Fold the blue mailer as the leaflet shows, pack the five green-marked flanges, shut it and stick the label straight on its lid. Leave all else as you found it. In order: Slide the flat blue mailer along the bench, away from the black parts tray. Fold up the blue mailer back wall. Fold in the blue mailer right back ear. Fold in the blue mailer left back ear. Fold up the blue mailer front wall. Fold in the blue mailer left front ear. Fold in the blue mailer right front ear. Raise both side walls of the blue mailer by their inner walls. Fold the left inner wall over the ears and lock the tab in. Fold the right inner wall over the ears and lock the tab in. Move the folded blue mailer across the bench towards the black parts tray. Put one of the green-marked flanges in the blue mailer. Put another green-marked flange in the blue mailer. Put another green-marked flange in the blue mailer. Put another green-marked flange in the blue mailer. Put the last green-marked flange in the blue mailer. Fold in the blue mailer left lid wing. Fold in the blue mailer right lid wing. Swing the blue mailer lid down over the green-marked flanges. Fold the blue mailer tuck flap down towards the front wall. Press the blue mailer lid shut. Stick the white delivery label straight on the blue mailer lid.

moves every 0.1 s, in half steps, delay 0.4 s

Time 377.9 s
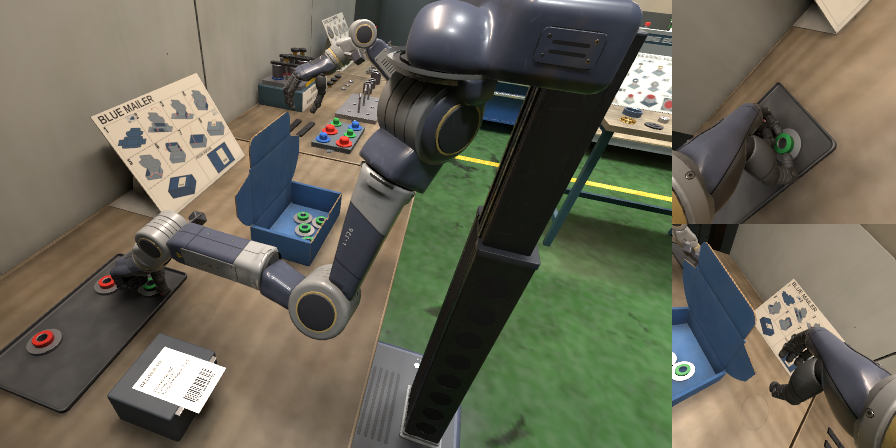C537 R483590501482598496404481479042t515518624i521575625m504576626r488576622l472578609e573597513 L410656391500600500589500455018t517477606i517433607m506456573r490460565l478461559e503607346

L501488499i502510496m500500497r500500497l500500498
L501470499501502501500m500500497l500499498
L506450500m500500497r500499497l500499498
L523438501500512500500
L545434502500524500500m500499498l500499498
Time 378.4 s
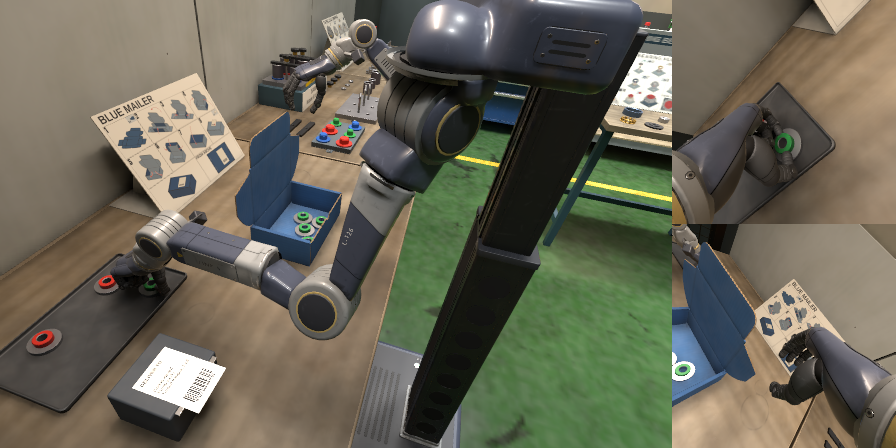C537 R483590501482598496404481479042t515518624i521575625m504576626r488576622l472578609e573597513 L410656391500600500589500455015t517475606i517433608m506456568r490460560l479460555e503607346

L573444506500538500500m500499498r499499499
L599462510499552499500
L613472513499560499500e551514496
L618476513501564499500r500498499
L620478512501562499500
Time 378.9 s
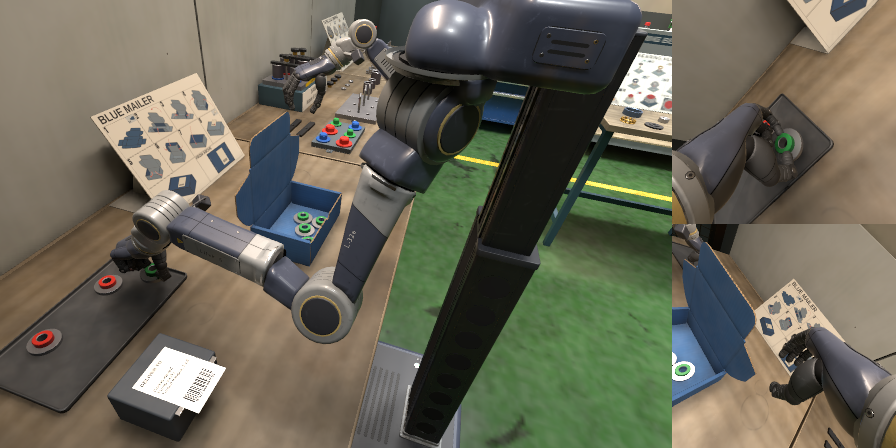C537 R483590501482598496404481479042t515518624i521575625m504576626r488576622l472578609e573597513 L415643391500600500584501446015t517475607i518433608m506456564r491459557l478459552e505608344

L623480512500560497500
L622484518499560499500
L618486527499560499500
L606488550500556497500
L589490576500554497500
